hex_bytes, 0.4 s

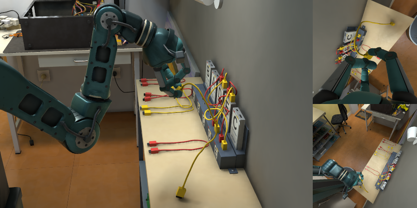R 59 416 849, 43 90 12, -90 42 6, 21, tips 0 22 125, 16 9 152, -14 8 150. Base. Camera 688, 0 48 88, 100 0 0

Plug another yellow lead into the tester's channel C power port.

5287D15F1B797A3782F42800800800800800800800800800800800800
